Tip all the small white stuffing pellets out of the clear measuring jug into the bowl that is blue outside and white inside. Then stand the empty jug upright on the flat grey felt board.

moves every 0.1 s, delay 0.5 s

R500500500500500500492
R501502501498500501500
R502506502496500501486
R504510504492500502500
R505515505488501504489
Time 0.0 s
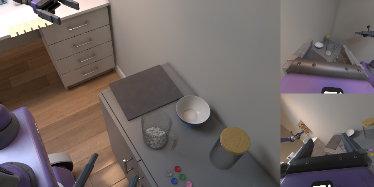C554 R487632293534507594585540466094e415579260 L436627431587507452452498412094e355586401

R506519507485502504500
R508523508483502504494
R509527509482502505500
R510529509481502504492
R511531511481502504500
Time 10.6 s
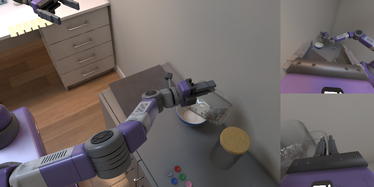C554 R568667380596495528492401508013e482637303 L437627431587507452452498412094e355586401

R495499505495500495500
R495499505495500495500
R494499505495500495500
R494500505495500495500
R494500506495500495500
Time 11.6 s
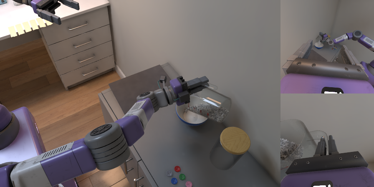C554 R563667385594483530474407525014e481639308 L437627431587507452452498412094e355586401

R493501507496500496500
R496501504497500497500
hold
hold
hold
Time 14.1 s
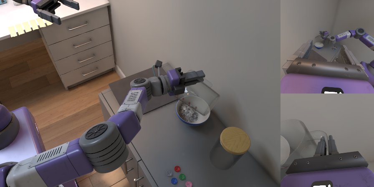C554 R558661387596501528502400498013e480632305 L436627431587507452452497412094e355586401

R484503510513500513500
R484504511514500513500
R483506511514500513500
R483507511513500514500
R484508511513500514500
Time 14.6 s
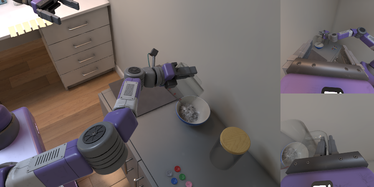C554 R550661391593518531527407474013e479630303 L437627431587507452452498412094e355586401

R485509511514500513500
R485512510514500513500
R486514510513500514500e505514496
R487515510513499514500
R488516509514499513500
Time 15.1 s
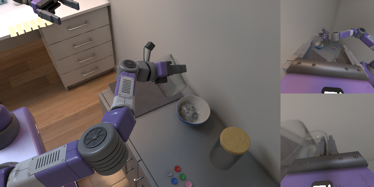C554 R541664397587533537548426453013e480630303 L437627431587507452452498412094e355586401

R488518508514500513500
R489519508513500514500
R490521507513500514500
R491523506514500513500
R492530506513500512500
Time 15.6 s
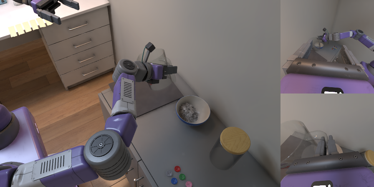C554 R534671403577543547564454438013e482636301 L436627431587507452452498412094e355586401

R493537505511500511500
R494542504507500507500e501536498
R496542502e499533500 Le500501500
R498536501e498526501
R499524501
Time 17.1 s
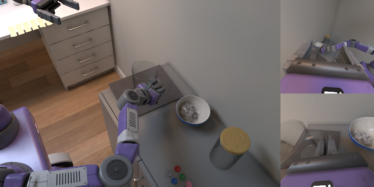C554 R526709408561548563571500430013e484668298 L436627431587507452452498412094e355586401

hold
hold
hold
hold
hold
hold
R500500500500500500521
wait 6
R497498497
R493495493
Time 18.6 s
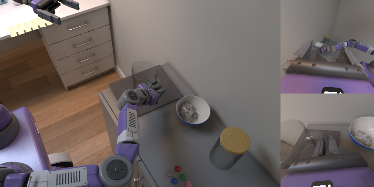C554 R526709408562548562571500430025e484668298 L436627431587507452452498412094e355586401

R488489488499500500500
R483484483
R478479478
R476474476500500500540
R476470476500500500540
R477468477500500500540
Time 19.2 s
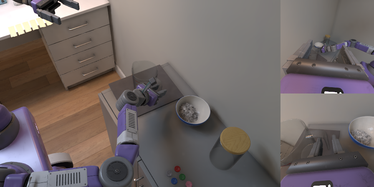C554 R524708406561548563571500430034e484668296 L436627431587507452452498412094e355586401

R479469479500500501540
R483471483500500501539e499483484
R488476488e499487488
R492483492e499489492
R495491495e499492496
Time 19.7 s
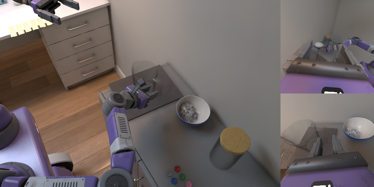C554 R513696395562548562571500430041e486659285 L436627431587507452452498412094e355586401

R498496498
hold
hold
hold
hold
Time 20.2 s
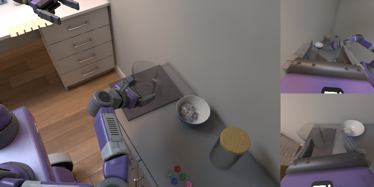C554 R505682387561549562571500430094e485650277 L436627431587507452452498412094e355586401

hold
hold
hold
hold
hold
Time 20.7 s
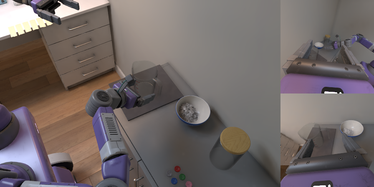C554 R504681386561549562571500430094e485649277 L436627431587507452452498412094e355586401

hold
hold
hold
hold
hold
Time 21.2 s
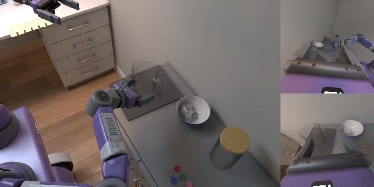C554 R504681386561549562571500430094e485649277 L436627431587507452452498412094e355586401

done
